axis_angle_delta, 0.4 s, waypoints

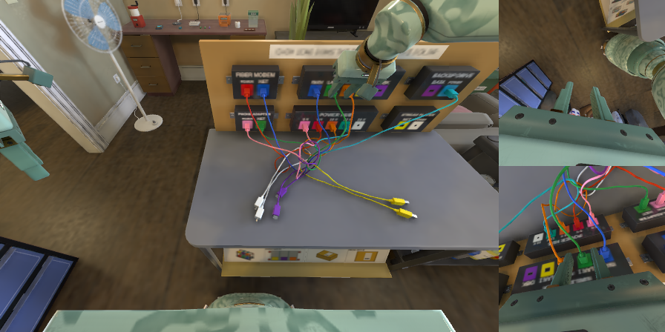R 616 -253 229, 50 1 -86, 4 100 3, 34. L 349 390 233, -14 8 -99, -65 -76 3, 34. Base. Head 0 51. Camera 153 0 477, 63 0 -78, 0 -100 0

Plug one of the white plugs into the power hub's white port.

right position: -7.4 1.9 1.0; rotation: 0.46 0.30 -0.84 29.6
left position: -1.9 1.5 -0.1; rotation: -0.09 -0.08 -0.99 35.2
base: 0.0 0.0 0.0
head: 0.1 0.0
